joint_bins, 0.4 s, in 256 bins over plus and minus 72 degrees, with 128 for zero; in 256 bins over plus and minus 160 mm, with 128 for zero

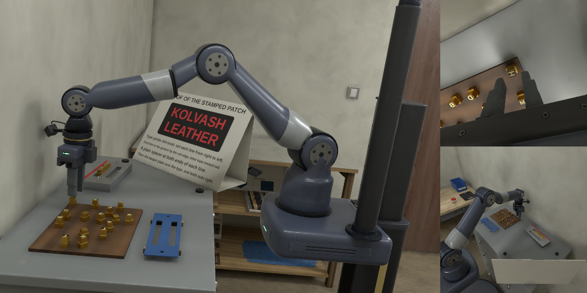R joints -11 60 45 0 74 17, 682 115 1004, 1 0 -100, -12 -99 0, 26. Torso joints 587. Base. Camera 377 1059 1379, -5 -97 -23, -99 2 11

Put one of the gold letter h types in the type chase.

128 131 129 128 125 128 42 128 128 128 128
